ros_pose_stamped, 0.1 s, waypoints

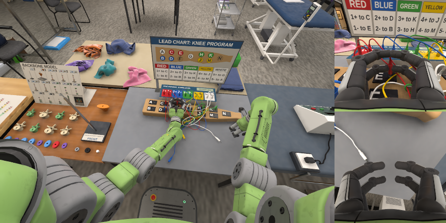R 490 -361 845, 1 0 -100, 32 -95 0, 19, tips 19 -18 130, 18 17 131, -18 18 131, -18 -18 131. L 690 4 855, 100 0 1, 0 -100 1, 0, tips 19 5 130, 18 -5 131, -18 -9 129, -18 10 129. Base. Camera 105 7 1545, 57 6 -82, 11 -99 0
right_pose: {position: {x: 0.4901, y: -0.3611, z: 0.8446}, orientation: {x: 0.987, y: 0.161, z: 0.004, w: 0.001}}
right_gripper: {position: 0.0187}
right_thumb: {thumb_x: 0.0185, thumb_y: -0.0175, thumb_z: 0.1303}
right_index: {index_x: 0.0184, index_y: 0.0171, index_z: 0.1305}
right_middle: {middle_x: -0.0184, middle_y: 0.0179, middle_z: 0.1309}
right_ring: {ring_x: -0.0184, ring_y: -0.0179, ring_z: 0.1309}
left_pose: {position: {x: 0.6903, y: 0.0036, z: 0.8547}, orientation: {x: 0.702, y: 0.001, z: 0.712, w: 0.003}}
left_gripper: {position: 0.0000}
left_thumb: {thumb_x: 0.0190, thumb_y: 0.0050, thumb_z: 0.1296}
left_index: {index_x: 0.0184, index_y: -0.0045, index_z: 0.1311}
left_middle: {middle_x: -0.0184, middle_y: -0.0091, middle_z: 0.1291}
left_ring: {ring_x: -0.0184, ring_y: 0.0104, ring_z: 0.1290}
base: {forward: 0.0000, left: 0.0000, turn_left: 0.000}

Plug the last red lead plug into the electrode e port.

right_pose: {position: {x: 0.4905, y: -0.3615, z: 0.8441}, orientation: {x: 0.987, y: 0.161, z: 0.003, w: 0.001}}
right_gripper: {position: 0.0188}
right_thumb: {thumb_x: 0.0185, thumb_y: -0.0179, thumb_z: 0.1314}
right_index: {index_x: 0.0184, index_y: 0.0170, index_z: 0.1306}
right_middle: {middle_x: -0.0184, middle_y: 0.0179, middle_z: 0.1311}
right_ring: {ring_x: -0.0184, ring_y: -0.0178, ring_z: 0.1310}
left_pose: {position: {x: 0.6905, y: 0.0035, z: 0.8465}, orientation: {x: 0.696, y: 0.006, z: 0.718, w: 0.009}}
left_thumb: {thumb_x: 0.0187, thumb_y: -0.0124, thumb_z: 0.1153}
left_index: {index_x: 0.0184, index_y: 0.0232, index_z: 0.1065}
left_middle: {middle_x: -0.0184, middle_y: 0.0166, middle_z: 0.1095}
left_ring: {ring_x: -0.0184, ring_y: -0.0151, ring_z: 0.1100}
base: {forward: 0.0007, left: 0.0007, turn_left: 0.000}
